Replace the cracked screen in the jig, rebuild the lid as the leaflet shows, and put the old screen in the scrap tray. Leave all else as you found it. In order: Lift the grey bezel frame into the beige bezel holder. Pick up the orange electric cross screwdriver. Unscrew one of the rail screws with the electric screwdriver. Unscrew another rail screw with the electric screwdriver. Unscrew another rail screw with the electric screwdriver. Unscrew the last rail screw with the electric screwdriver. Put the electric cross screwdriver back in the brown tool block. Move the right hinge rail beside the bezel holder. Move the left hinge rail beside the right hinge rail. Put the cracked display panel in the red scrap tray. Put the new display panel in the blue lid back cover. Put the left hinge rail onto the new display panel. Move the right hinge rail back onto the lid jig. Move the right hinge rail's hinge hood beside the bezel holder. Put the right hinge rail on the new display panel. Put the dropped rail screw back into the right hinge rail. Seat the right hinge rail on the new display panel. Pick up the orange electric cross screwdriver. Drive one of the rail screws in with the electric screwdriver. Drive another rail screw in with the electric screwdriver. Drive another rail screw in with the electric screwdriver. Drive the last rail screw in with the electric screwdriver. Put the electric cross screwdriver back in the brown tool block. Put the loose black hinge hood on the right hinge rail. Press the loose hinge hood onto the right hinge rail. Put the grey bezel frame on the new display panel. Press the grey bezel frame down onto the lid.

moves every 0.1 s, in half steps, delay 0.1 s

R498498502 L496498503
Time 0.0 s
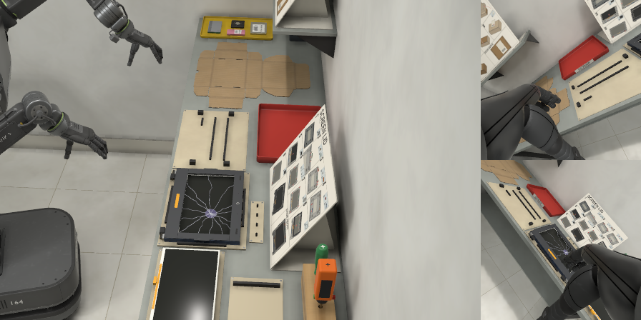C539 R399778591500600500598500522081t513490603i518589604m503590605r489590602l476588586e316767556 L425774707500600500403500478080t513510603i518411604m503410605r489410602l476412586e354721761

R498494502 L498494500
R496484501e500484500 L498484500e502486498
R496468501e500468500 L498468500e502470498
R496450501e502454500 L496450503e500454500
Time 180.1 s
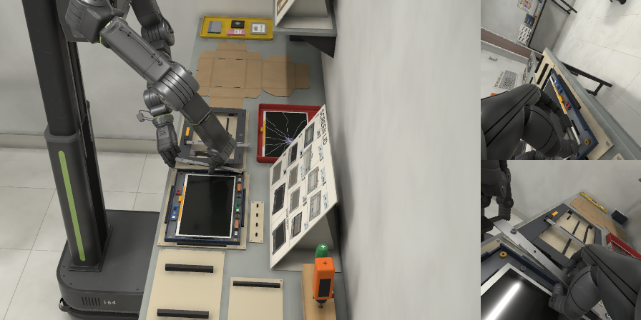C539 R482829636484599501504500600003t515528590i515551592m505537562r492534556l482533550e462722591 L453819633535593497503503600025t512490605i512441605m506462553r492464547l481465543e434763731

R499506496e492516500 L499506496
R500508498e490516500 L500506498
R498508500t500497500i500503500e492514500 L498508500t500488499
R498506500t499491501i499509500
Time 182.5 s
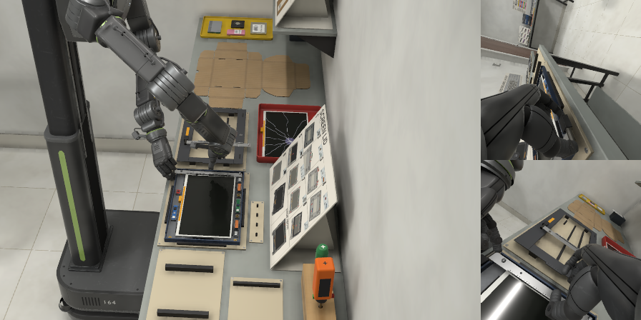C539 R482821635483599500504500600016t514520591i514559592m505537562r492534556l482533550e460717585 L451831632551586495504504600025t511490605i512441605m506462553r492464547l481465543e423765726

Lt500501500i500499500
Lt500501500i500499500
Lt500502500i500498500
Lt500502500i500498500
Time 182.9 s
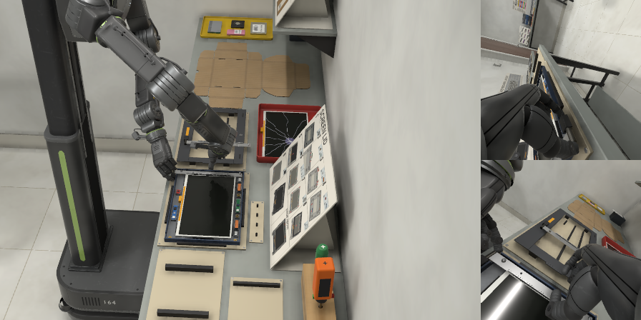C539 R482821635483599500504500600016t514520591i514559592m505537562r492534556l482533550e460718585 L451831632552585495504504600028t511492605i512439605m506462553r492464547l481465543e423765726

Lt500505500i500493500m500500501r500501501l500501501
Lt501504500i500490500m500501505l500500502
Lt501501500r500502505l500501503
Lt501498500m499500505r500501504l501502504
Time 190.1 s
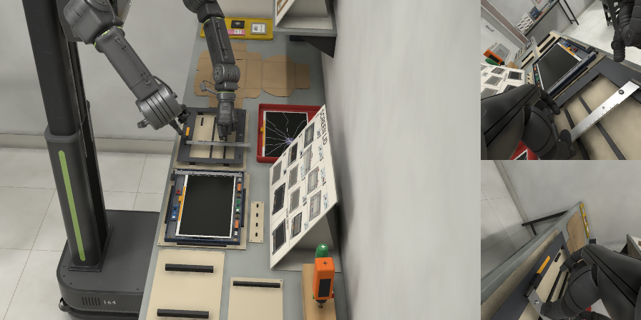C539 R458817675550586502500497600036t513506605i513573605m505537563r491534555l483533550e451737590 L490821670500600500500500600016t514480590i514441592m505463563r492466556l482467550e468736750

R500550502 L496534501
R500562502 L496552501
R498556500 L498556502500502500500
R498536500 L498552500
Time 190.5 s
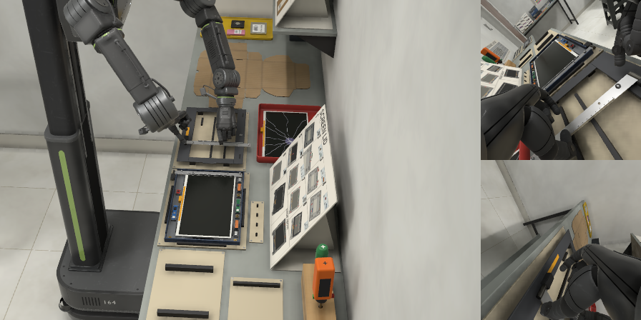C539 R459825675550586502501497600036t513506605i513573605m505537563r491534555l483533550e448741592 L489827670500600500500500600016t514480590i514441592m505463563r492466556l482467550e466739748

L498540500
R498506500 L498524500
L498512502
hold
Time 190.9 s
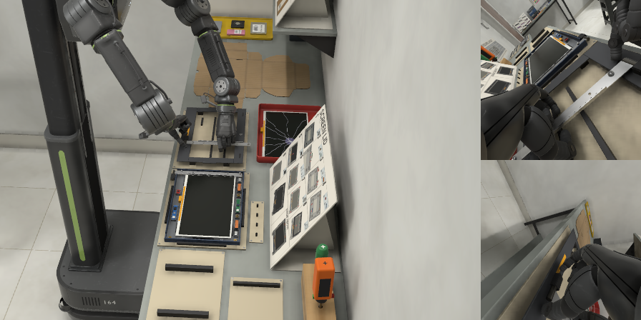C539 R459828675550586502500497600036t512506605i513573605m505537563r491534555l483533550e447743594 L489834670500600500501500600016t514480590i514441592m505463563r492466556l482467550e462744744

Rt501502500i500496500 Lt500497500i500503500
Rt501504500i499494500 Lt501495500i501505500
hold
Rt501505500i500495500 Li501505500
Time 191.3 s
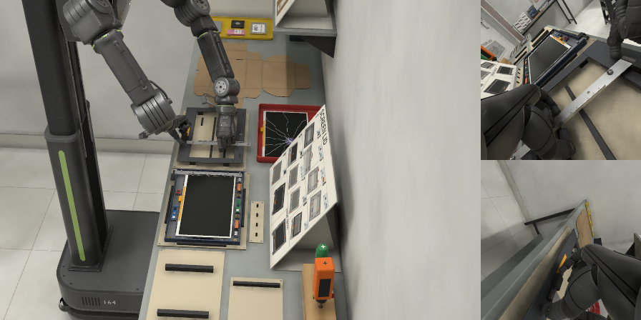C539 R458828675550586502501498600034t511506604i512569605m505537563r491534555l483533550e447743594 L489834671500600500501500600011t514477590i515444592m505463563r492466556l482467550e462744743

Ri500495500 Li500504500
Ri500495500 Lt500499500
Rt502505500i500495500 Lt500498500i500502500
Rt502505500i500495500 Lt500497500
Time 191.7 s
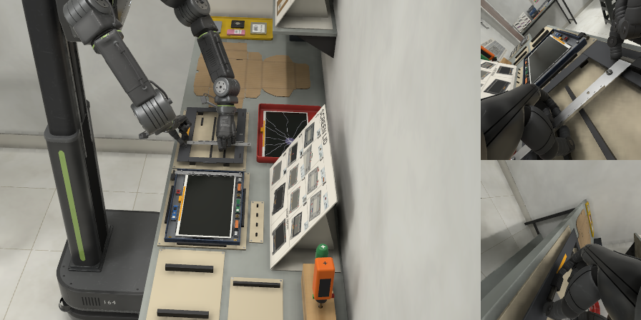C539 R459828675550586502501498600030t511508604i512563605m505537563r491534555l483533550e447743594 L489834670500600500501500600007t515475590i515448592m505463563r492466556l482467550e462744743

Rt502505500i500496500 Lt500499499i501503499m500500499
Rt502506500i500496500 Lt500499500i500501500m500501500
Rt502505500m500500499 Lt500499499i500503499m500500499
Rt503514499i502488498m500500498r500500498l500500498 Lt501494497i501506497m500500498r500500498l500500498
Rt503522496i503481494m500500497 Lt500499500i500501500m500499500r499500500l500501500
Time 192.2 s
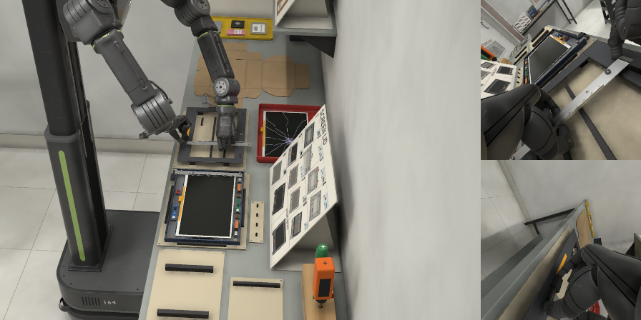C539 R459828675550586502500498600026t511509604i512560605m505537562r491534555l482533550e447743594 L489834671500600500501500600003t515473590i515451591m505464562r492466556l482467550e462744743

Rt503525495i503479493m500500497r500500497 Li500497501m500500501l500500501
Rt503526495i503478493m500500497l501500498 Lt499502502m500500502r500500501l500500501
Ri503479493m500500497r500500498 Li499497501
Rr500500498l501500498
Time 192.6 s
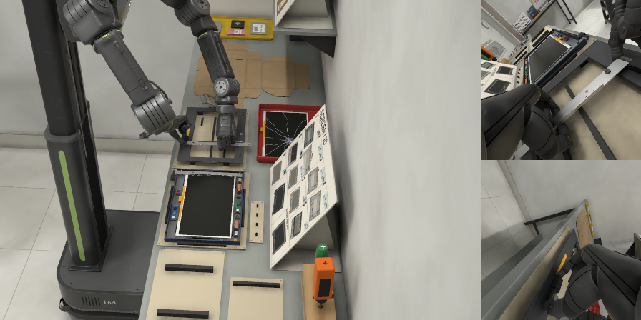C539 R459828675550586502501498600024t511511604i513558605m505537559r491533553l482533548e447743594 L489834671500600500501500600002t515472590i516450591m505463562r491467556l482467550e462744743

Rm500500497r500500498l500500498
hold
Rm500500498r500500498l500500498
Rm500500498r500501498
R498496500 L498494500
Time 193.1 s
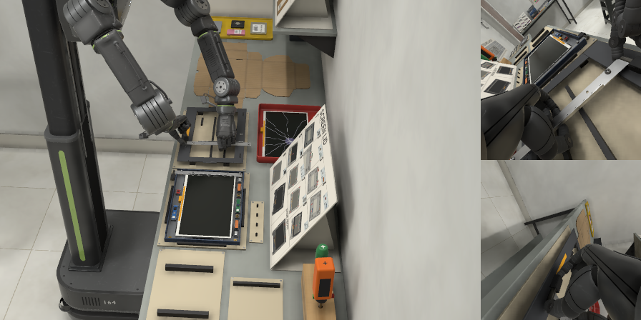C539 R459828675550586502501497600024t511511604i513558605m505537555r492533550l482533545e446743594 L489834670500600500501500600004t514472591i515449592m505463563r492466556l482467550e462744743

R498488500 L498488500
R498478500t504525495m500501499r500501499l500501499e515484495 L498476502e516482511
R498466502t503518497i502485496m500501499 L498466502e522474518
R498460502t502512499i501491498r500501499 L496460503e522470520
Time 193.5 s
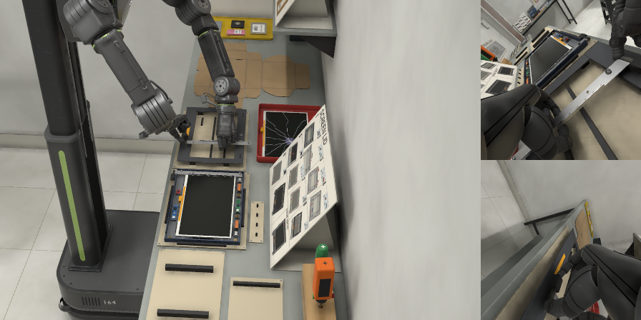C539 R459827675550586502501497600024t511511604i513558605m505537554r492534549l482533544e447742593 L490832670500600500501500600004t514472591i515449592m505463563r492466556l482467550e463743744

R498458502r500501499l500501499 L496458501
R498466500 L496466501
Ri501489498 L496478501
L498490500
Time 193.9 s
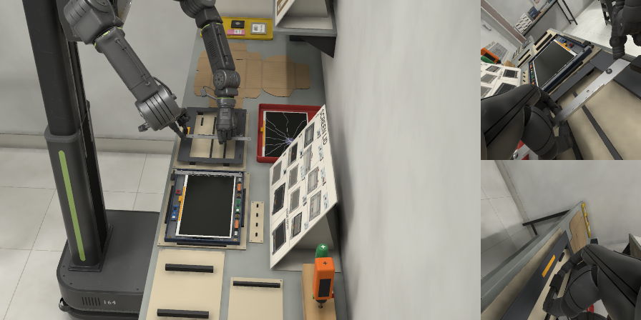C539 R459820675550586502501497600025t512511605i513559605m505538553r492535547l482535543e450739592 L489826671500600500501500600004t514472591i515449592m505463563r492466556l482467550e467738748

hold
hold
hold
hold
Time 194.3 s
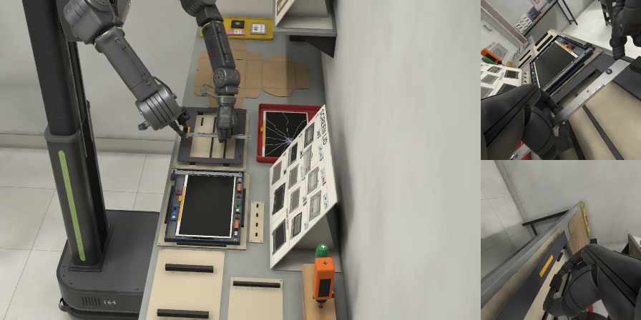C539 R459820675550586502500497600025t512511605i513560606m505538553r492535547l482535543e450738591 L489825671500600500501500600004t514472591i515449592m505463563r492466556l482467550e467738748

hold
L496498499
Rt500512498r500501499
hold
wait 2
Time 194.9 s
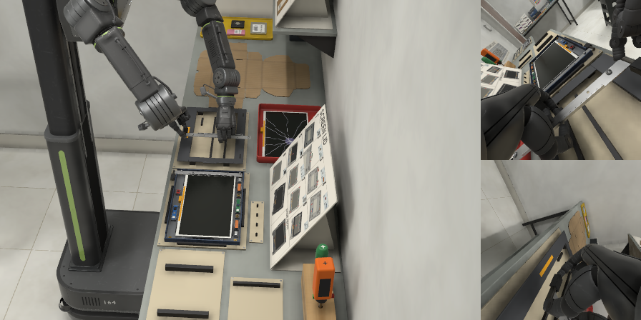C539 R459820675550586502500497600025t512511604i513560606m505538553r492536547l482535543e450738591 L489825670500600500501500600004t514472591i515449592m505463563r492466556l482467550e467738748

B500495500
B501487500
B501478500
B502469500
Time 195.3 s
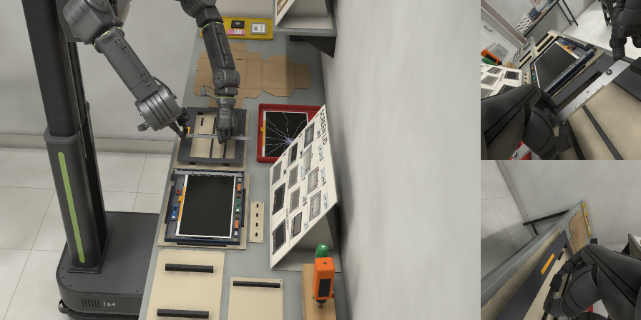C539 R459819672550586502501498600025t512511604i513560606m505538553r492536547l482535543e450738589 L489825668500600500501500600004t514472591i515449592m505463563r492466556l482467550e467738746

Rt499511499i501488497 B502460500
B503453500
B503447500
B503442500
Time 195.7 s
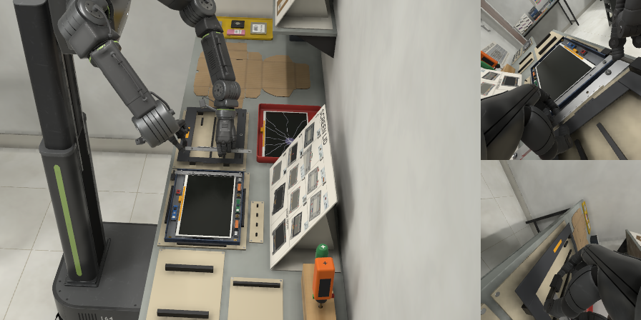C539 R459820654550586502501497600025t511511604i513559605m505538553r492536547l482535543e450738573 L490825649500600500501500600004t514472591i515449592m505463563r492466556l482467550e468738730

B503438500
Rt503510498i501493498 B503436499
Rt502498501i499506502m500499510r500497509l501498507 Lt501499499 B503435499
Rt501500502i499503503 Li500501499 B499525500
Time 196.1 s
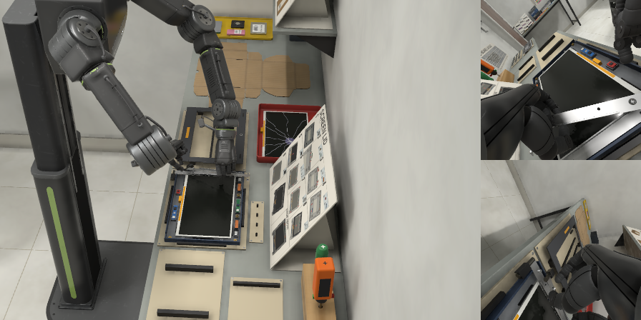C539 R459820627550586502501497600005t512524603i514547602m505538553r492536547l482535543e451738547 L490825623500600500501500600004t514473591i515448592m505463563r492466556l482467550e468738704

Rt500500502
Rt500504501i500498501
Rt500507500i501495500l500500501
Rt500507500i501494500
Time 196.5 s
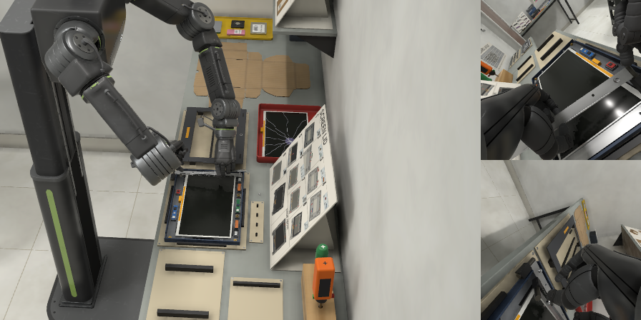C539 R459820641550586499501500600005t513526605i513550606m505537563r492533555l482533550e453740558 L490825637500600498502502600003t515472590i515449591m505463563r492466556l482467550e468737715

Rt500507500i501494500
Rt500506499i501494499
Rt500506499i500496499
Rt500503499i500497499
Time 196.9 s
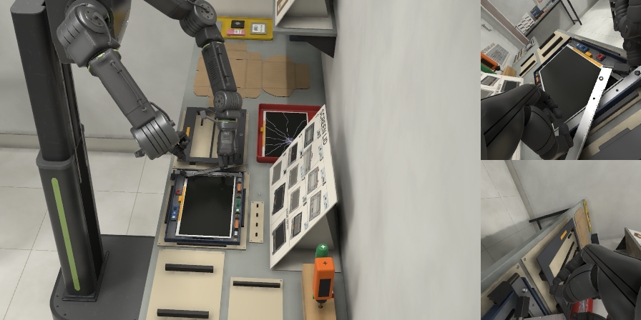C539 R460820634550587503501496600000t513533605i514543605m505537563r492533555l482533550e449738552 L491825629500600502502498600003t515472590i515449591m505463563r492466556l482467550e469738708

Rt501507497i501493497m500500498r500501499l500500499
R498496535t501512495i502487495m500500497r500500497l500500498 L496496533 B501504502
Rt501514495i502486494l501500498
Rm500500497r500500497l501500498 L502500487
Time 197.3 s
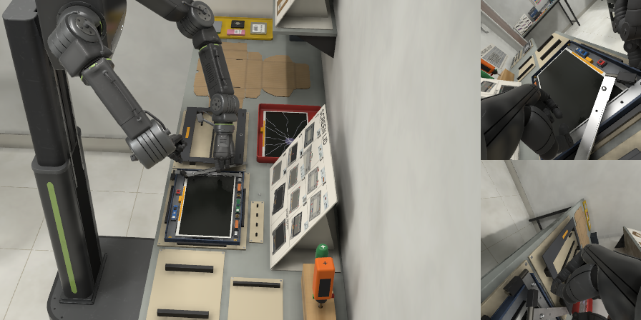C539 R459819639550586501501498600000t512534604i515542605m506537560r492534553l482533548e450738554 L489825634500600499501501600003t515472590i515449591m505463563r492466556l482467550e468738710

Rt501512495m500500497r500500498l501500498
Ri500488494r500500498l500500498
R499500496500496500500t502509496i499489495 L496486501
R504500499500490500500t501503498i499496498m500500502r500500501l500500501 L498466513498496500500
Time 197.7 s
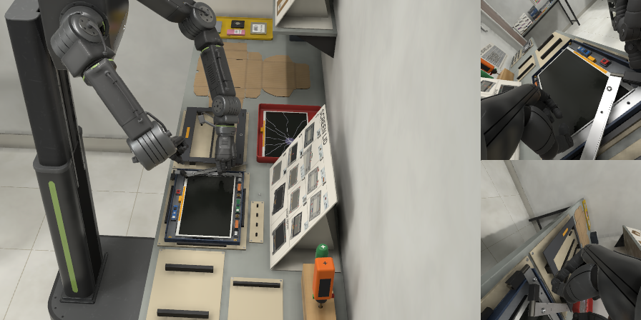C539 R459820635550586502501497600000t511535603i515541605m506537557r492533551l483533546e450738553 L490825631500600501502499600003t515472590i515449591m505463563r492466556l482467550e468738710

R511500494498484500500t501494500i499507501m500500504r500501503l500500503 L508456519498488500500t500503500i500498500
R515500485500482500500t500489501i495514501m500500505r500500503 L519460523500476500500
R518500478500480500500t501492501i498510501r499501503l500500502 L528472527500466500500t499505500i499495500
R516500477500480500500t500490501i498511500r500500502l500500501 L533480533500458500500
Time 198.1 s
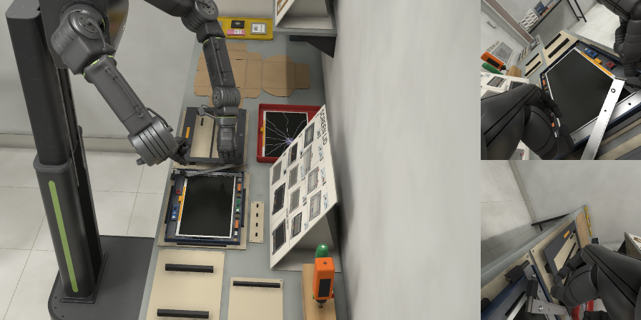C539 R462820635550586506492498600002t512529604i515549606m506537562r492534554l482533549e451735552 L492819634500600500493500600006t515474590i515448591m505463563r492466556l482467550e470734714

R516500479500478500500t500495500i498505500l500500501 L533486536500456500500t499504500i499495500
R515500483500480500500t500492500i498508500r500500501 L532490541502454500500
R517500483500480500500t500496500i499504500 L529490537502458498500t500503500i500497500
R515500483500480500500t501493500i500507500 L526492532500464498500i500498500
